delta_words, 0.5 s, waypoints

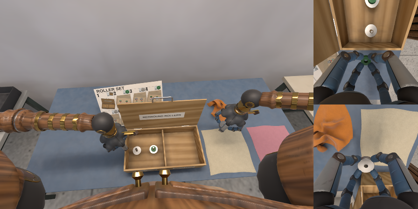R 413 775 326, 0 100 -1, -66 0 -75, 48, tips 0 -33 179, 34 0 178, 0 34 179, -33 1 179. L -210 772 212, 0 100 0, 76 0 -66, 26, tips 0 23 179, 22 0 179, 0 -22 179, -23 0 179. Base. Camera 924, 0 86 52, 100 0 0

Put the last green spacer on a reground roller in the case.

R up 1 close 15t500513495i483500492m499483493r518499492 L right 83 down 25 near 16 tipaway 0 close 15t500489494i484500492m501518491r516500492
